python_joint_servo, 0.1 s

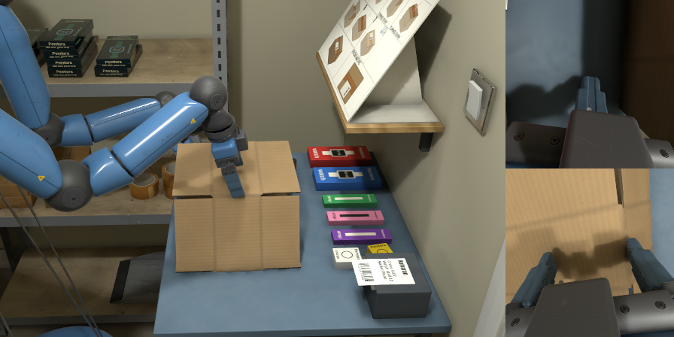R joints -26 30 89 1 -103 28, 589 41 183, 24 15 -96, -1 -99 -15, 93. L joints 24 0 97 37 -87 -24, 492 258 35, 38 -48 -79, -12 -87 47, 0. Torso joints 707. Base. Camera 569 -975 834, 5 85 -53, 100 -5 1
right.servo_j([-0.457, 0.520, 1.558, 0.026, -1.793, 0.490])
right.gripper.move(0.093)
left.servo_j([0.426, 0.008, 1.687, 0.638, -1.519, -0.420])
left.gripper.move(0.000)
torso.move(0.707)
base.move(0.000, 0.000, 0.000)

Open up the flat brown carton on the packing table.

right.servo_j([-0.454, 0.515, 1.550, 0.032, -1.779, 0.491])
right.gripper.move(0.094)
left.servo_j([0.394, -0.170, 1.871, 0.556, -1.334, -0.436])
left.gripper.move(0.001)
